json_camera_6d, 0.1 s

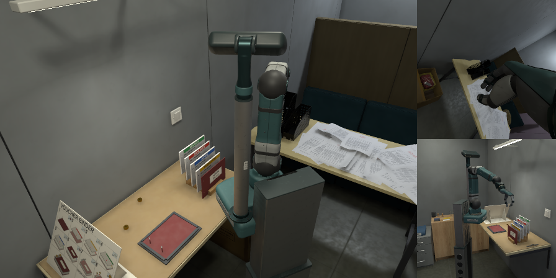R 360 -203 1547, 20 77 61, 12 -63 76, 16, tips 15 31 123, 21 60 125, 4 64 124. Base. Camera 1188, -4 -84 -54
{"arm": {"position": [0.360, -0.203, 1.547], "rotation": [-0.972, 0.083, 0.220, 0.119, -0.633, 0.765], "gripper": 0.016, "thumb": [0.015, 0.031, 0.123], "index": [0.021, 0.060, 0.125], "middle": [0.004, 0.064, 0.124]}, "base": [0.000, 0.000, 0.000]}

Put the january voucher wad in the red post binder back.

{"arm": {"position": [0.297, -0.173, 1.569], "rotation": [-0.977, 0.189, 0.096, -0.048, -0.639, 0.768], "gripper": 0.007, "thumb": [0.016, 0.039, 0.121], "index": [0.021, 0.056, 0.123], "middle": [0.004, 0.061, 0.123]}, "base": [0.000, 0.000, 0.000]}
